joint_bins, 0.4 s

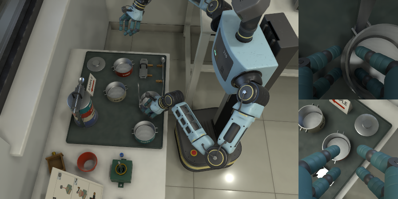R joints 40 69 -21 116 -101 81 -83, 515 -290 237, 51 27 -82, 47 -88 0, 22, tips 19 -19 131, 19 20 131, -19 20 131, -19 -20 131. L joints 40 43 -65 123 -149 72 -49, 457 66 40, 49 -28 -83, -50 -86 -1, 18, tips 18 17 131, 19 -17 131, -19 -17 131, -19 17 131. Torso joints 719. Base. Camera 548 710 1260, -8 -50 -87, -99 15 0

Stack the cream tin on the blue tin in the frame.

134 115 118 123 118 130 127 50 128 128 128 128 128 128 128 128 128 128 128 128 134 129 133 135 137 137 128 49 128 130 128 128 126 128 128 127 128 128 128 128 128 128 128 128
